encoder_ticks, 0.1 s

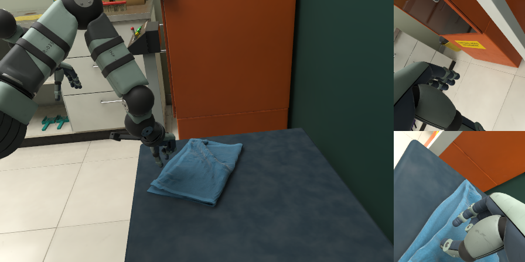R joints 129 11 -46 128 -51 27 -37, 409 -378 61, 3 0 -100, 100 -6 3, 13, tips 12 21 104, 13 57 105, 6 36 63, -9 34 56. L joints 137 -5 69 101 66 -6 15, 464 -58 227, 0 0 -100, -100 0 0, 81, tips 13 10 103, 18 -89 104, 3 -89 105, -11 -90 102. Torso joints 517. Camera -308 -758 581, 82 31 -48, 32 -94 -7
3514,2168,1527,3508,1470,2357,1629,13,12,21,104,13,57,105,6,36,63,-9,34,56,3606,1997,2828,3196,2804,1984,2215,81,13,10,103,18,-89,104,3,-89,105,-11,-90,102,517

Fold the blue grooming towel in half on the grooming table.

3512,2255,1503,3581,1403,2391,1454,13,13,21,104,13,57,105,6,36,63,-9,34,56,3606,1997,2828,3195,2804,1984,2214,81,13,10,103,18,-89,104,3,-89,105,-11,-90,102,517
